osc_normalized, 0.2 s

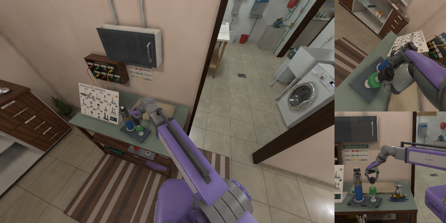R 504 428 203, 0 -1 -100, 27 96 0, 34, tips 14 21 121, 24 70 123, 6 69 121, -8 30 73, -17 31 65. Base. Head 4 49. Camera 33 177 864, 65 4 -76, 7 -100 0

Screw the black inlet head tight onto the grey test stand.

[0.006, -0.005, 0.000, -0.004, 0.004, -0.573, 0.60, 0.008, 0.002, 0.002, 0.000, 0.000, 0.000, 0.000, 0.000, 0.000, 0.001, -0.003, -0.012, 0.001, -0.005, -0.015, 0.000, 0.000, 0.000, 0.000, 0.000]
